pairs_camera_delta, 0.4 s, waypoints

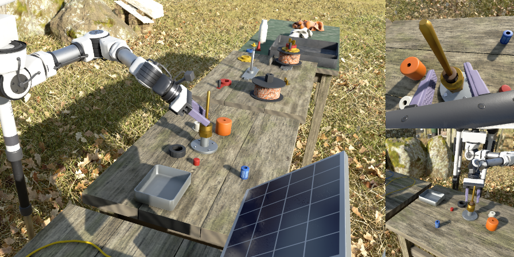R 39 -34 1187, 77 57 30, 0 46 -89, 48. Camera 612, 6 -89 -45

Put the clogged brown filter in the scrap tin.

position x=+2 y=+1 z=+2 grip=-33
